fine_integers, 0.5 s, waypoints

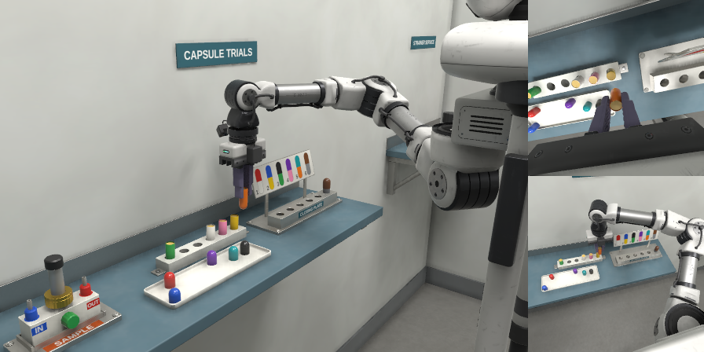R 686 147 122, 1 0 -100, 1 -100 0, 19. Base. Camera -37 940 484, 61 -74 -29, -77 -64 0
68610,14712,12246,-31369,-181,-99,1898,0,0,0

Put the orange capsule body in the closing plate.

67024,-4243,11329,-31411,-177,-28,1608,1,6,0
